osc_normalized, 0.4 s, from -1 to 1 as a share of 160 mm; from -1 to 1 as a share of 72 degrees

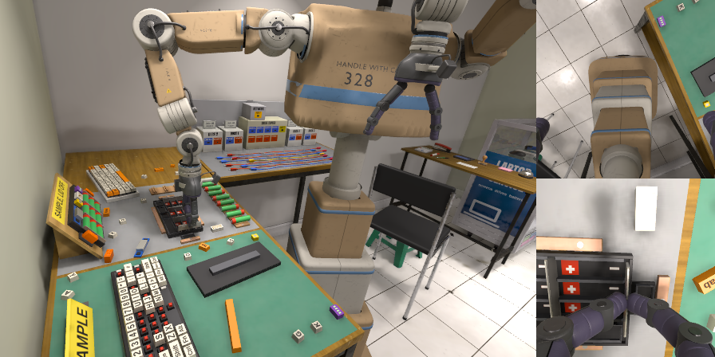R 118 -483 37, 4 1 -100, 90 43 4, 0, tips 0 -6 146, 0 7 146. L 283 -27 380, 0 0 -100, 0 -100 0, 126, tips 0 75 146, 0 -74 147. Base. Camera 827 -379 482, -91 14 -38, 10 99 11

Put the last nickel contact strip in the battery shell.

[0.002, 0.002, -0.041, 0.000, 0.000, 0.000, 1.00, 0.000, 0.000, 0.000, 0.000, 0.000, 0.000, 0.000, 0.000, 0.000, 0.000, 0.000, 0.000, -1.00, 0.000, 0.000, 0.000, 0.000, 0.000, 0.000, 0.000, 0.000, 0.000]
